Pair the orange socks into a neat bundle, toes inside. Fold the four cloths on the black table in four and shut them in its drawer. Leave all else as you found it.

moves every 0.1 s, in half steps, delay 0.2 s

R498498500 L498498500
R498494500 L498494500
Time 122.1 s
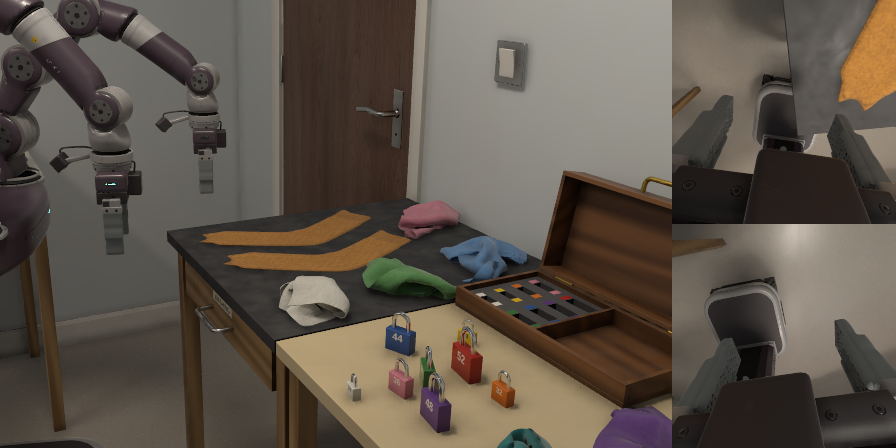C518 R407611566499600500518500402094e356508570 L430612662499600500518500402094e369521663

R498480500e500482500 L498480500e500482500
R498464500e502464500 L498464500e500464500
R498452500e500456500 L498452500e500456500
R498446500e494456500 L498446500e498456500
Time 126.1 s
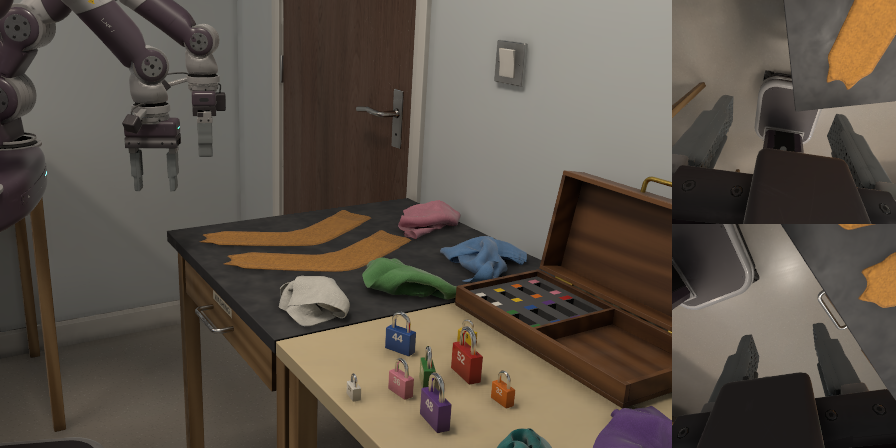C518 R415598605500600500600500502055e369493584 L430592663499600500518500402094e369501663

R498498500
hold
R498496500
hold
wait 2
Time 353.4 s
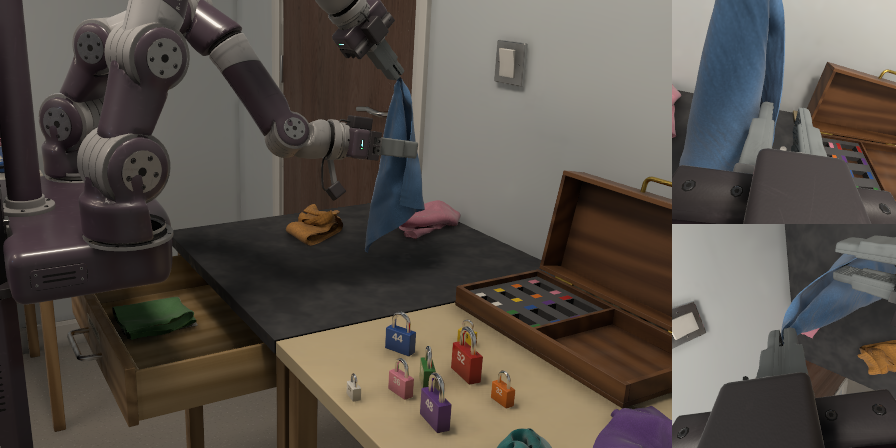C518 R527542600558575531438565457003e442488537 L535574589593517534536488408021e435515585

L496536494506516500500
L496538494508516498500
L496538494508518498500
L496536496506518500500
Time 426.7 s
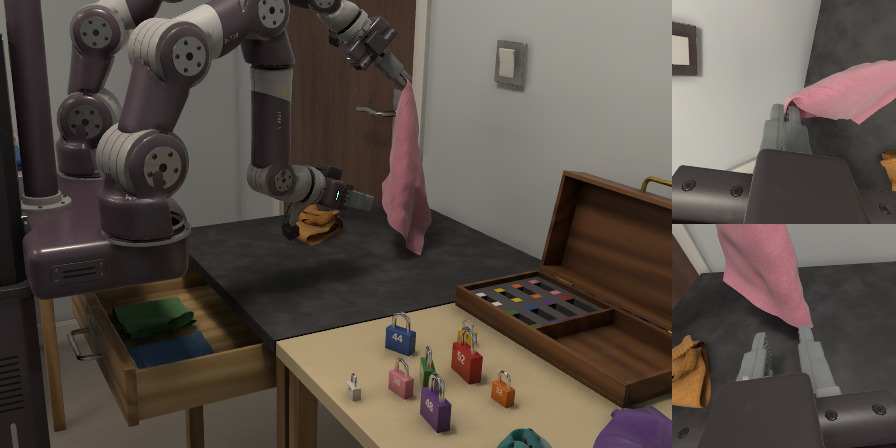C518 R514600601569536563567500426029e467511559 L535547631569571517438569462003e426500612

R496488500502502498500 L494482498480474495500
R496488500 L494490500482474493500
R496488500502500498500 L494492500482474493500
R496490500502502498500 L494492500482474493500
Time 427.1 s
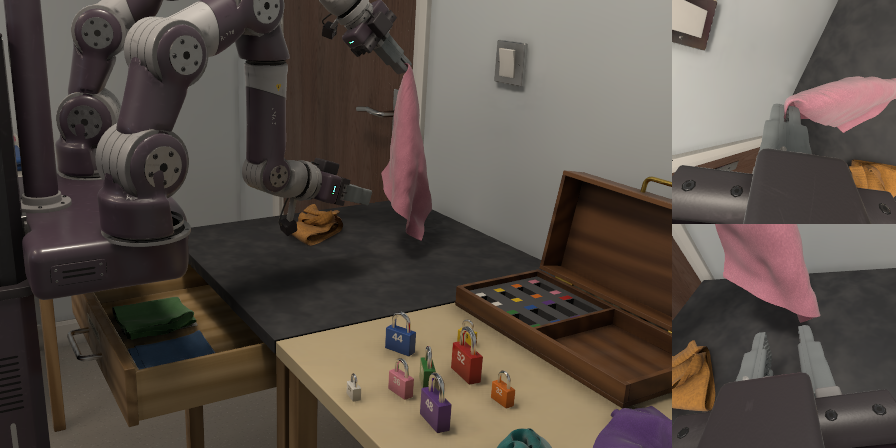C518 R513597601571534562566500425029e465509558 L534542631567571520451563440003e426500611

R496490500 L496492500482472493500
R496490500 L496494500480472493500
R496490500502502498500 L494494498480472493500
R496490500 L494494498482472493500
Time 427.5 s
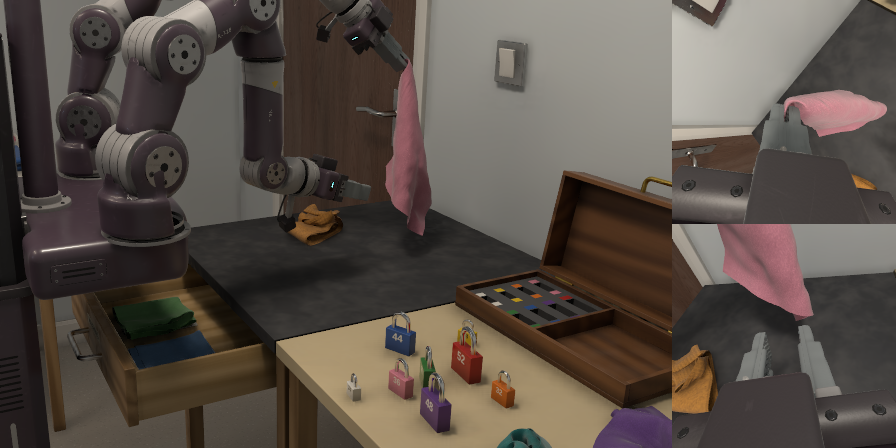C518 R513596601571533562565500424029e464509558 L533541631566571524466557425003e426499611

R496490500 L494494500482474493500
R496490500500502498500 L494494500482474491500
R496490500 L494494500482472491500
R496490502502502498500 L494494500482472493500
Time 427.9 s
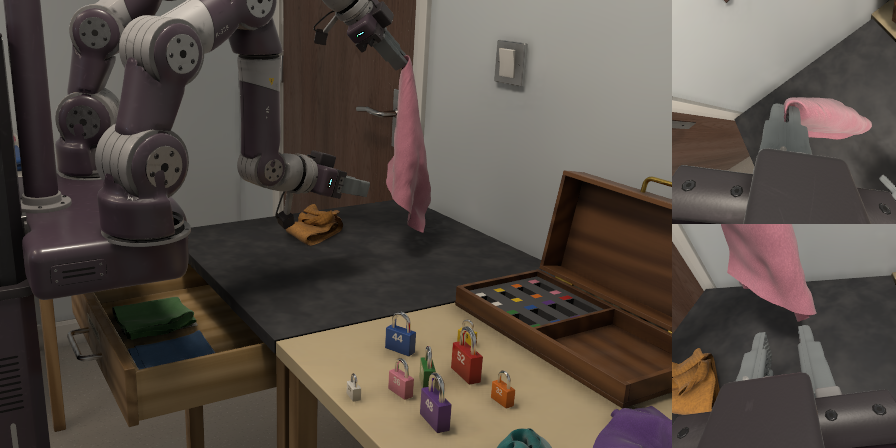C518 R512594601572532561565500424029e462507558 L533540631564571527488545411003e426500610

R496492502 L494496500482474493500
R496494500502502498500 L494496500482474493500
R496492500 L494496498480472493500
R498492502 L494498498480472493500
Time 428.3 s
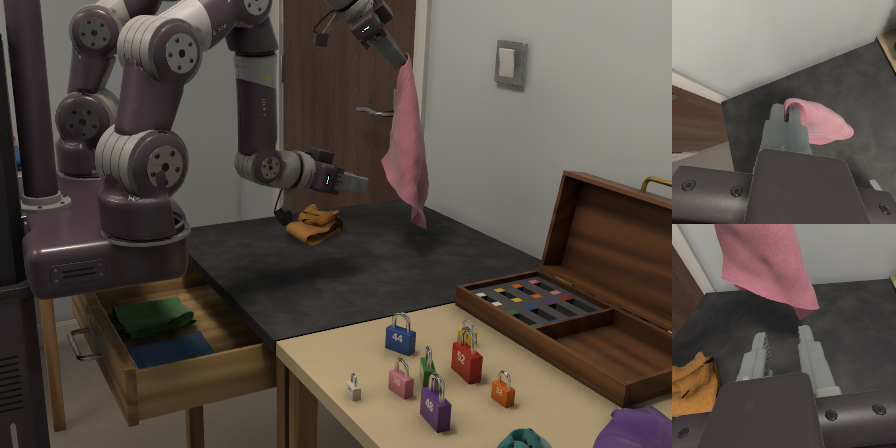C518 R512592602573531561564500423029e461507558 L532540631562572531507534406003e426500609

R498494502500502498500 L494498500482474493500
R496494502 L494498500482474493500
R496494500502502498500 L494498500482474493500
R498496500 L494498500482472493500
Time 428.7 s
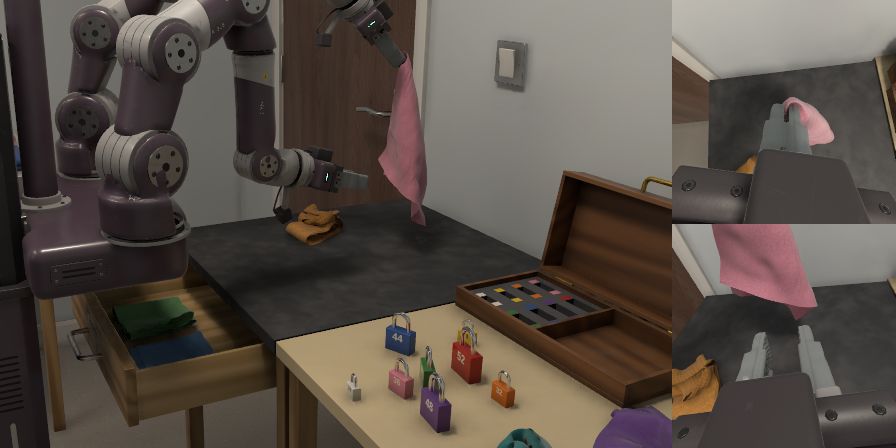C518 R511591602575529560562500422029e460506559 L531540631559573533531518406003e427501609

R498498502 L494498500482472491500
R498498502500502498500 L494498500482474493500
L496498498490486495500
hold
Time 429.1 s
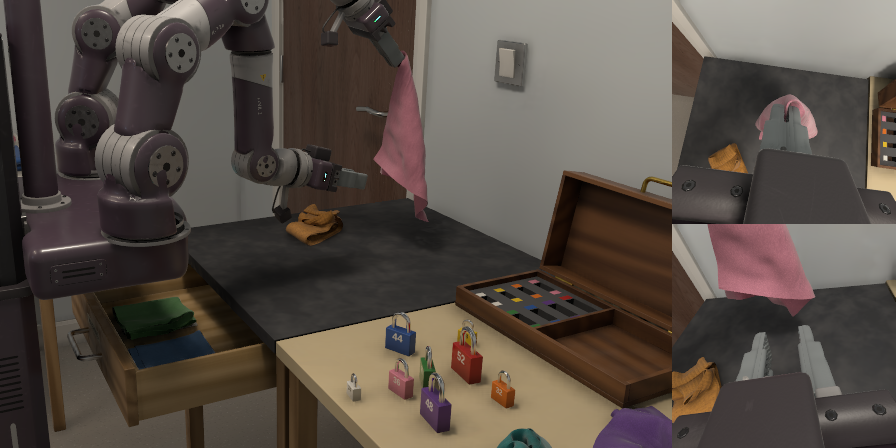C518 R511591603575528559562500421029e460507559 L530540631556575535550503414003e429501608

L496498500500500500500
L496498500
hold
hold
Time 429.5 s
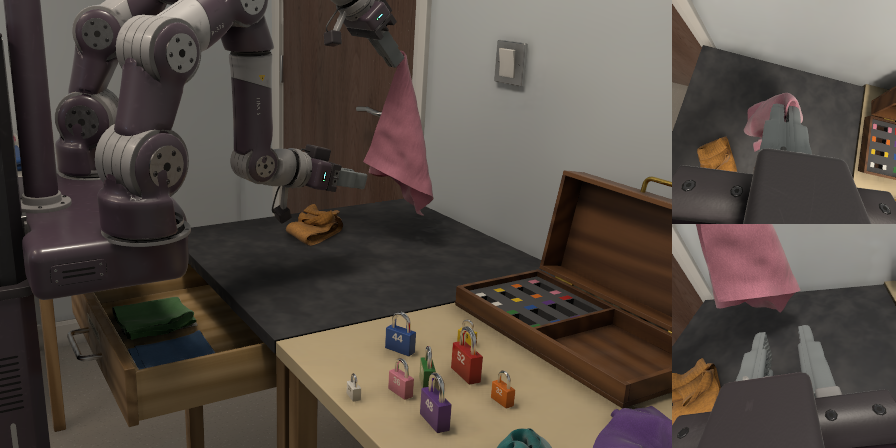C518 R511591603576528559561500421029e460507560 L530540631555575535554500416003e429501608

hold
hold
hold
hold
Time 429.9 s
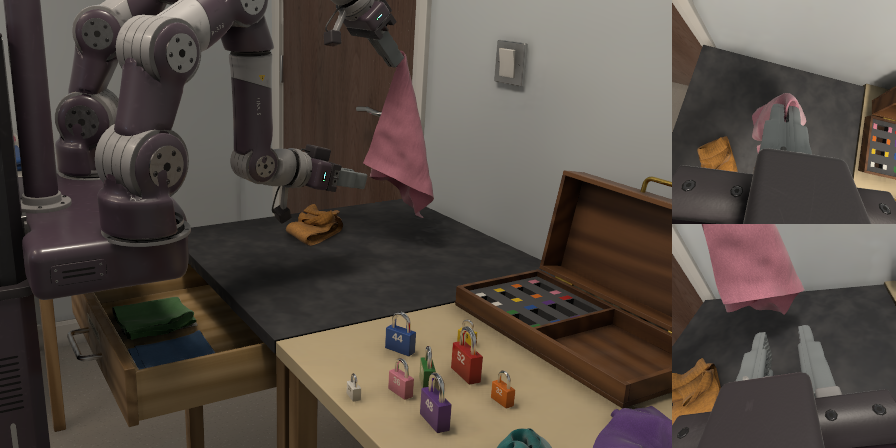C518 R511591603576528559561500421029e460507560 L530540631555575535554500416003e429501608

hold
hold
hold
hold
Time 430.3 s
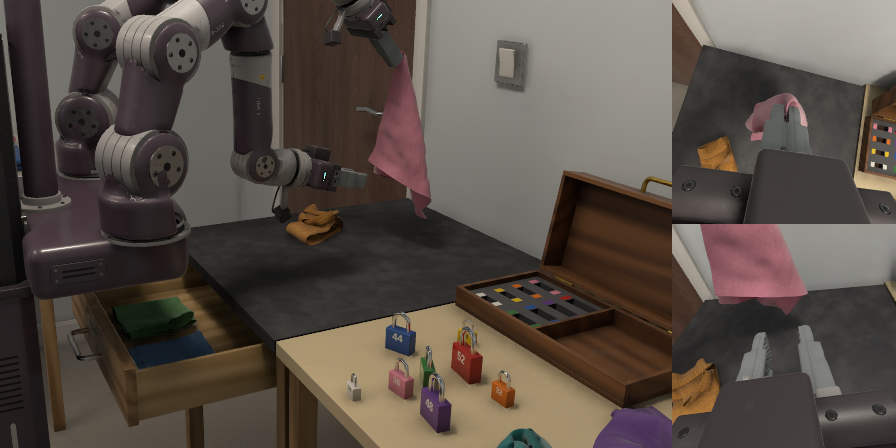C518 R511591603576528559561500421029e460507560 L530540631555575535554500416003e429501608

hold
hold
hold
hold
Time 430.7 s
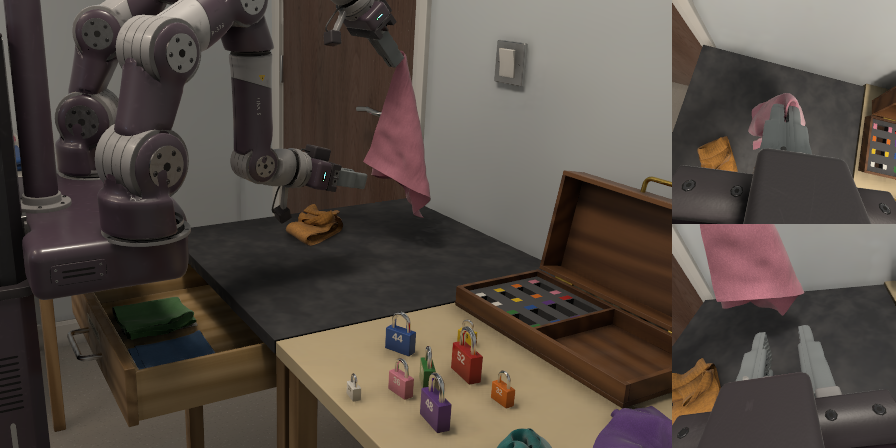C518 R511591603576528559561500421029e460507560 L530540631555575535554500416003e429501608

hold
hold
hold
hold
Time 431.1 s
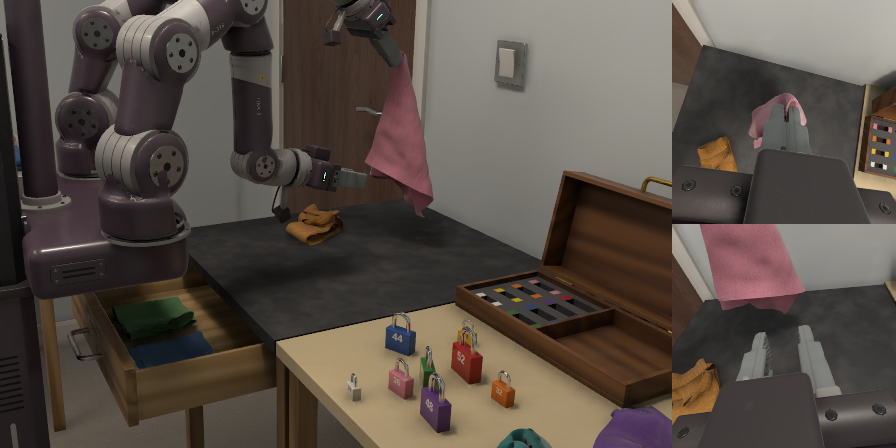C518 R511591603576528559561500421029e460507560 L530540631555575535554500416003e429501608

hold
hold
hold
hold
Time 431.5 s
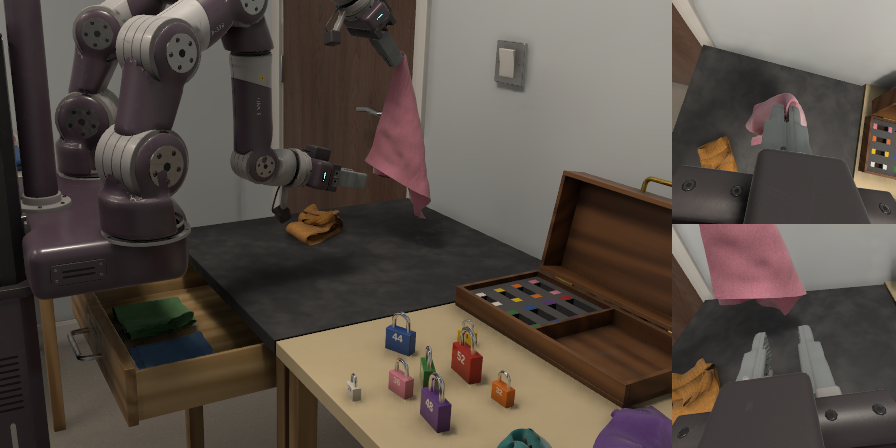C518 R511591603576528559561500421029e460507560 L530540631555575535554500416003e429501608

hold
hold
hold
hold
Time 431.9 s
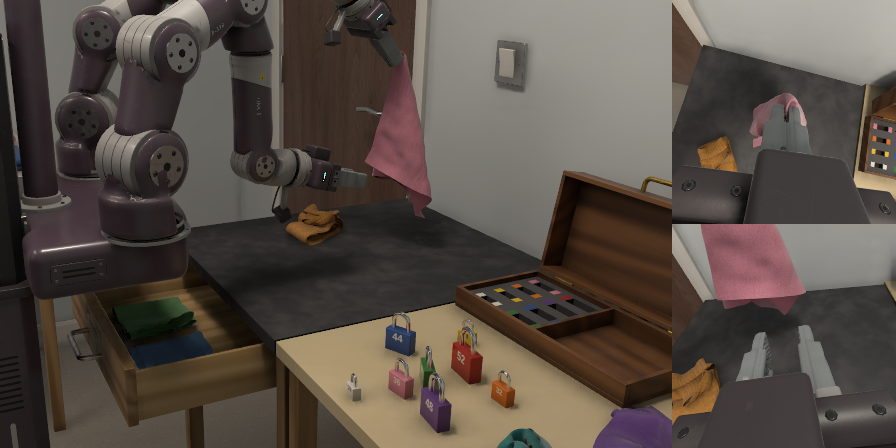C518 R511591603576528559561500421029e460507560 L530540631555575535554500416003e429501608

hold
hold
hold
hold
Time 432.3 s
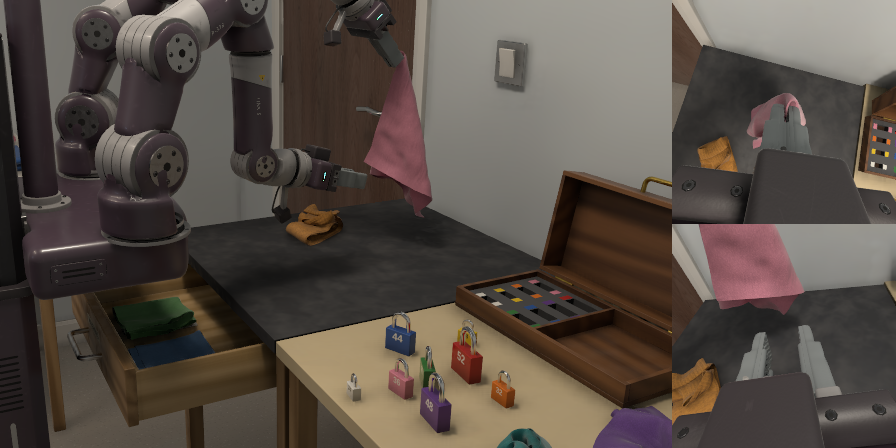C518 R511591603576528559561500421029e460507560 L530540631555575535554500416003e429501608

hold
hold
hold
hold
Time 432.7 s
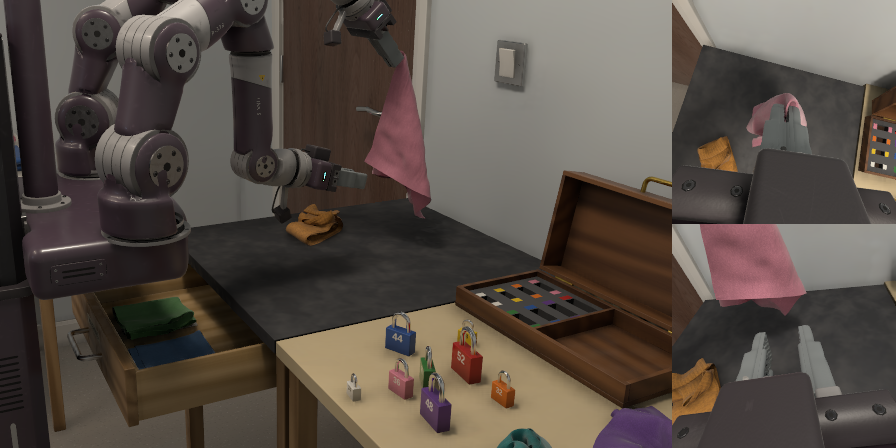C518 R511591603576528559561500421029e460507560 L530540631555575535554500416003e429501608

hold
hold
hold
hold
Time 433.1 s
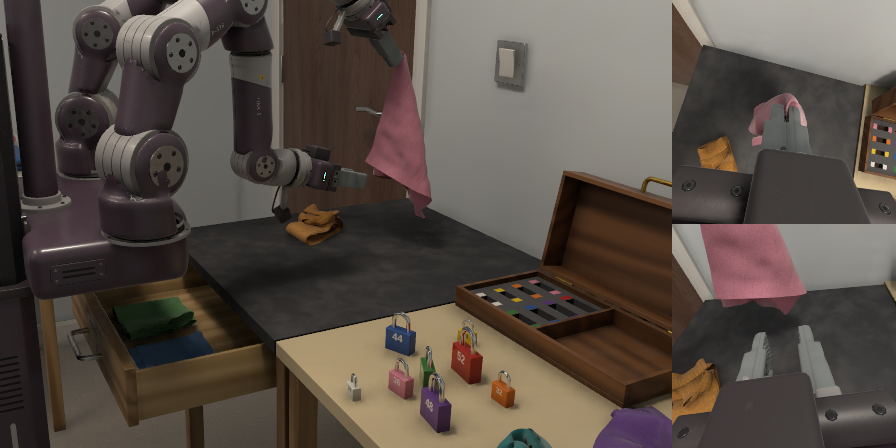C518 R511591603576528559561500421029e460507560 L530540631555575535554500416003e429501608

hold
hold
hold
R491494512500504502500 L493498510494490496500
R487492525500506502500 L489498521490482491500
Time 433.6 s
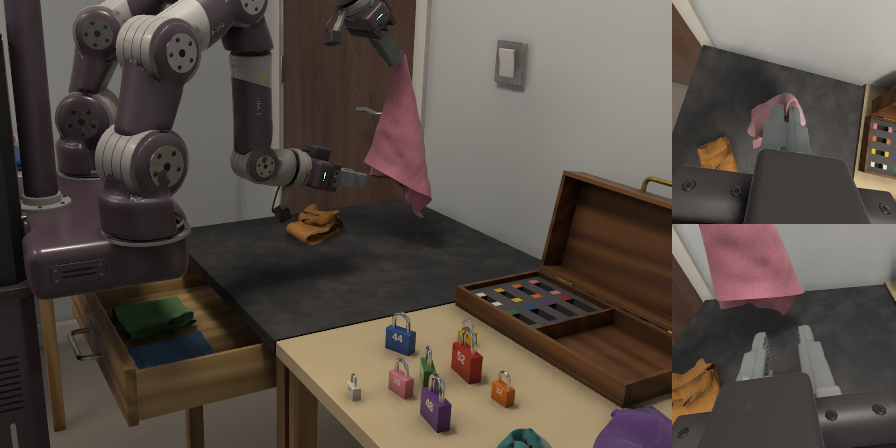C518 R511591603576528559561500421029e460507560 L530540631555575535554500416003e429501608

R484490533500508502500 L487498525488480491500
R482490533500508502500 L487496525488480491500
R484492531500506502500 L487498523490480491500
R484492529500506500500 L489498523490478491500
